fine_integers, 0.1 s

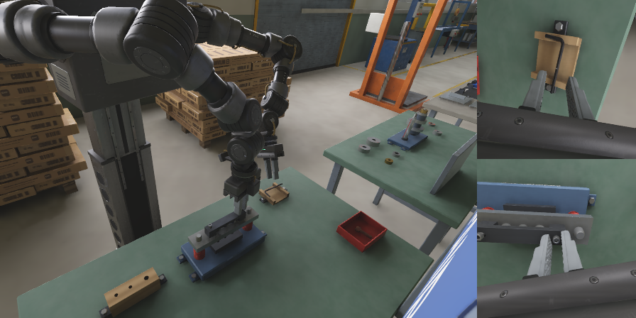R 496 40 133, 0 0 -100, -10 100 0, 16. L 427 318 62, 45 -25 -86, -84 22 -50, 30. Base. Camera 828 -402 670, -52 65 -55, 75 66 6
49596,3965,13316,1515,-31369,-64,1553,42654,31790,6226,-16975,22695,-7085,2961,0,0,0

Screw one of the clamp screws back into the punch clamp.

49510,4089,13200,-1909,-31351,-62,0,42646,31784,6235,-16973,22693,-7085,2961,1,0,4
